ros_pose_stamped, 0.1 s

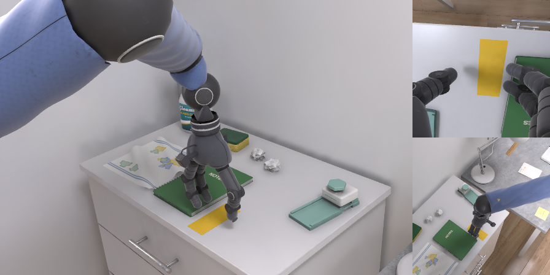R 476 -789 50, -4 -4 -100, 71 71 -5, 75, tips 0 -50 177, 15 48 178, -15 48 178. Camera -427 -874 658, 89 9 -44, 6 -99 -9
pose: {position: {x: 0.4757, y: -0.7894, z: 0.0497}, orientation: {x: -0.383, y: -0.923, z: 0.024, w: 0.010}}
gripper: {position: 0.0747}
thumb: {thumb_x: 0.0000, thumb_y: -0.0496, thumb_z: 0.1768}
index: {index_x: 0.0152, index_y: 0.0477, index_z: 0.1780}
middle: {middle_x: -0.0152, middle_y: 0.0477, middle_z: 0.1780}

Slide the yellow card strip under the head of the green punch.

pose: {position: {x: 0.4782, y: -0.7926, z: 0.0316}, orientation: {x: -0.384, y: -0.923, z: 0.022, w: 0.013}}
gripper: {position: 0.0750}
thumb: {thumb_x: 0.0000, thumb_y: -0.0494, thumb_z: 0.1768}
index: {index_x: 0.0152, index_y: 0.0481, index_z: 0.1781}
middle: {middle_x: -0.0152, middle_y: 0.0481, middle_z: 0.1781}
